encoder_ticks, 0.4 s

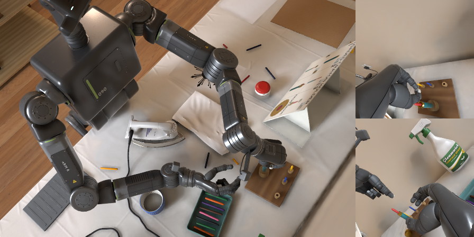R joints 35 20 -70 83 111 30 21, 542 58 119, 40 92 0, 92 -40 -1, 35, tips 15 22 124, 24 72 125, 6 72 125, -10 40 66, -22 39 60. L joints 71 13 -62 67 24 -97 73, 635 136 182, -4 6 -100, -82 -57 0, 0, tips 15 -37 125, 16 -61 125, 7 -44 66, -10 -41 60, -21 -41 54. Torso joints 302. Base. Camera 794 -282 1270, -41 29 -86, 75 65 -14
2449,2280,1255,2994,3310,2387,2285,35,15,22,124,24,72,125,6,72,125,-10,40,66,-22,39,60,2859,2195,1341,2807,2324,947,2878,0,15,-37,125,16,-61,125,7,-44,66,-10,-41,60,-21,-41,54,302,0,0,2048

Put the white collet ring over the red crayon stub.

2450,2280,1256,2993,3310,2387,2285,36,15,21,124,24,72,125,6,72,125,-9,40,66,-21,40,60,2814,2268,1353,2930,2327,910,2895,0,16,-43,123,16,-56,124,7,-44,66,-10,-41,59,-21,-40,54,302,0,0,2048
